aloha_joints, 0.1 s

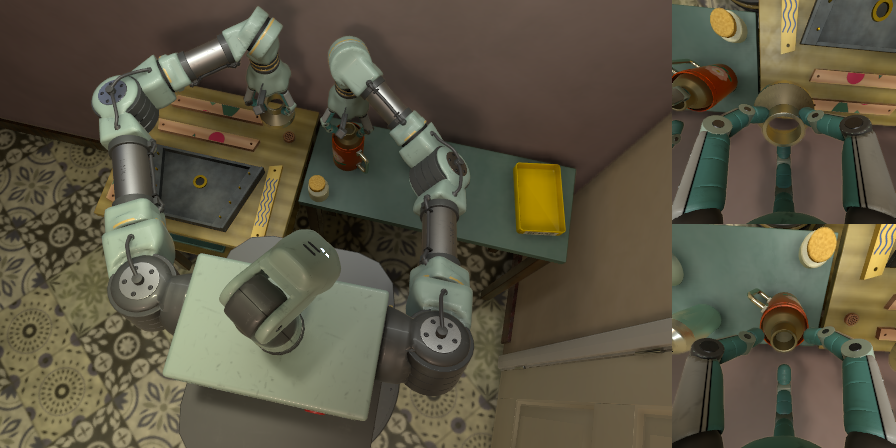R joints 66 2 -58 71 109 -139 49, 557 9 182, 0 0 -100, 49 87 0, 52, tips 0 -34 147, 29 17 147, -29 17 147. L joints 82 32 -80 87 -136 117 137, 556 183 221, 0 0 -100, -54 84 0, 39, tips 0 27 145, 24 -13 146, -23 -14 145. Torso joints 352. Base. Camera -32 -98 1238, 30 8 -95, 20 -98 -1
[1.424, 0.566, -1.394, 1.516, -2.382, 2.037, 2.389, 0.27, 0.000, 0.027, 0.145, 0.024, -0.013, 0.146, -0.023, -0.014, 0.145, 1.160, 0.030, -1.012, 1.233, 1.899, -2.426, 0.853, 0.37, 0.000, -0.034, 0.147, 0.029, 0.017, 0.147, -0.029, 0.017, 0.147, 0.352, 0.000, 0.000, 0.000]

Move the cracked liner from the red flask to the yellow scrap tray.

[1.424, 0.566, -1.393, 1.516, -2.382, 2.037, 2.388, 0.17, 0.000, -0.001, 0.131, -0.011, 0.008, 0.121, 0.010, 0.007, 0.122, 1.118, 0.022, -0.998, 1.217, 1.823, -2.389, 0.800, 0.37, 0.000, -0.034, 0.146, 0.030, 0.017, 0.147, -0.030, 0.018, 0.147, 0.352, 0.000, 0.000, 0.000]
